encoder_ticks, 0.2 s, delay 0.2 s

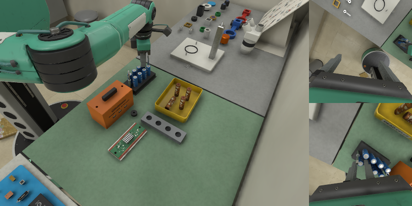R joints 97 2 -101 87 -82 80 65, 531 114 77, -1 0 -100, 32 -95 0, 22. L joints 120 70 -94 109 109 -110 42, 479 403 304, 0 0 -100, 0 -100 0, 110. Torso joints 528. Camera 686 -494 582, -10 62 -78, 98 19 3
3150,2075,898,3042,1112,2955,2784,22,3418,2845,979,3291,3283,802,2526,110,528

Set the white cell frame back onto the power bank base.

3195,2146,935,3095,1147,3001,2702,72,3418,2844,979,3291,3283,802,2527,110,528
